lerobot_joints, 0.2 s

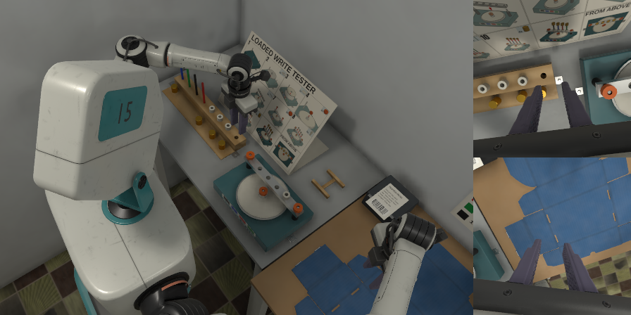R joints 123 53 -119 87 -71 89 -126, 497 -349 1040, 1 1 -100, -43 -90 -1, 40. L joints 96 48 -95 92 -86 89 -134, 504 262 953, 1 0 -100, 3 -100 0, 36. Torso joints 370. Base. Camera 41 -422 1997, 31 46 -83, 85 -53 2
{"right_j1.pos": 122.8, "right_j2.pos": 53.2, "right_j3.pos": -118.7, "right_j4.pos": 86.8, "right_j5.pos": -70.7, "right_j6.pos": 89.1, "right_j7.pos": -125.6, "right_grip.pos": 31, "left_j1.pos": 96.0, "left_j2.pos": 47.5, "left_j3.pos": -95.2, "left_j4.pos": 91.7, "left_j5.pos": -86.1, "left_j6.pos": 88.7, "left_j7.pos": -134.5, "left_grip.pos": 28, "t1.pos": 369.7, "forward.pos": 0.0, "left.pos": 0.0, "turn_left.pos": 0.0}

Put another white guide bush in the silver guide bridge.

{"right_j1.pos": 122.9, "right_j2.pos": 53.1, "right_j3.pos": -118.7, "right_j4.pos": 86.7, "right_j5.pos": -70.6, "right_j6.pos": 89.3, "right_j7.pos": -125.6, "right_grip.pos": 31, "left_j1.pos": 95.2, "left_j2.pos": 52.2, "left_j3.pos": -98.1, "left_j4.pos": 90.2, "left_j5.pos": -86.9, "left_j6.pos": 85.6, "left_j7.pos": -138.9, "left_grip.pos": 28, "t1.pos": 368.3, "forward.pos": 0.0, "left.pos": 0.0, "turn_left.pos": 0.0}
